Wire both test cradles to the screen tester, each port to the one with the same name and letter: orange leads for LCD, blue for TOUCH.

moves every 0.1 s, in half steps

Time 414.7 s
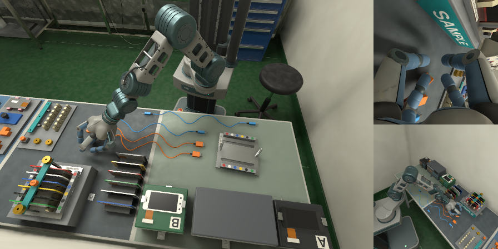C557 R398658332431564467429445544036t500473657i527500658m500527657r473500657e488570384

R490500522
R490500522
R490500520
R491500516
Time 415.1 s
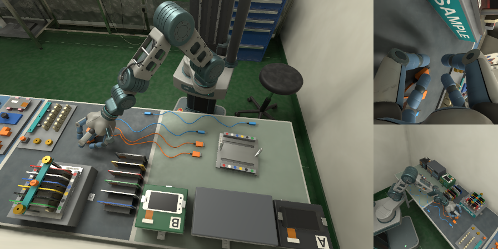C557 R396658336431564467429445544036t500473657i527500658m500527657r473500657e487569387

R492500514
hold
hold
R500500500
hold
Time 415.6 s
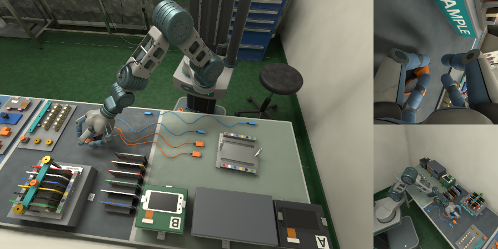C557 R395658338431564467429445544036t500473657i527500658m500527657r473500657e486569387

R499500502500498500500t500496500i504500500m500504500r495500500
R498500506500494500500
R497500512500490500500t500497500r494500500
R496502515500488500500
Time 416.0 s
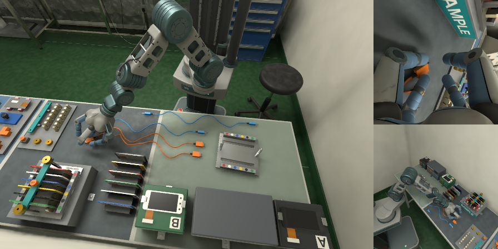C557 R394658339432564464427445541043t500469657i530500658m500531657r471500657e485568389

R494504515500486500500r495500501
R495508509501486498500
R496510505498488499500r500500501
R499510504498490499500
